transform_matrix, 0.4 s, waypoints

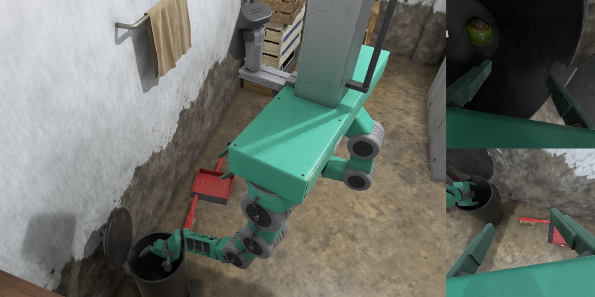R 393 -118 629, 62 36 -69, 64 -75 19, 104. L 502 284 313, 55 29 -79, 69 37 62, 104. Base. Camera -205 741 1758, 41 -59 -70, -83 -56 -1
right matrix: 0.449 0.640 0.624 0.393 0.561 -0.745 0.360 -0.118 0.696 0.188 -0.693 0.629; gripper: 0.104
left matrix: -0.469 0.695 0.545 0.502 0.883 0.367 0.292 0.284 0.002 0.618 -0.786 0.313; gripper: 0.104
base: 0.000 0.000 0.000

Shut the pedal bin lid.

right matrix: 0.449 0.640 0.624 0.393 0.560 -0.746 0.361 -0.118 0.696 0.187 -0.694 0.629
left matrix: -0.467 0.678 0.567 0.510 0.884 0.360 0.297 0.290 -0.003 0.640 -0.768 0.450
